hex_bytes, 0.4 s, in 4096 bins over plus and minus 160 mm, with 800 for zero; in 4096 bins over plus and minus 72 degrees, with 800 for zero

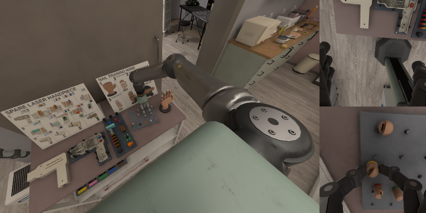R -133 713 527, 2 100 -4, 46 -4 -88, 15, tips 0 -18 145, 23 99 132, 0 15 146, -23 98 134. L -490 356 37, 0 100 0, 82 0 57, 126, tips 0 76 145, 23 -74 147, 0 -74 147, -23 -74 147. Base. Head -35 53. Camera 746, 0 80 60, 100 0 0

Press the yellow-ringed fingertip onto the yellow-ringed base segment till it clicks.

7FF81C5C8800800800FFF80080D7FC8007A083F80080080080078384D800800800800800800000800800800800800800800800800800800800800800800800800
